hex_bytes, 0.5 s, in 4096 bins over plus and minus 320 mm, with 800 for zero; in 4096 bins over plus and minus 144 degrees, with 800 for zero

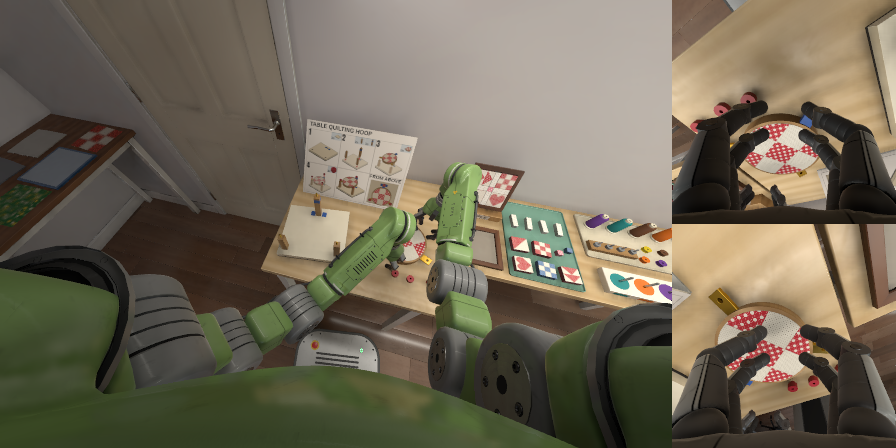R 329 715 405, -8 99 -8, 72 0 -69, 36, tips 19 -26 147, 18 26 147, -18 26 147, -18 -26 147. L 168 716 297, 9 99 9, -72 0 70, 37, tips 18 26 146, 18 -26 147, -18 -25 146, -18 26 146. Base. Camera 1650, 0 86 51, 100 0 0

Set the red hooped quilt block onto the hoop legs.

80C8068048017FD800B748008008008008008008008008008008008007F67FA8057FF803800B5F8008008008008008008008008008008008008037FA800
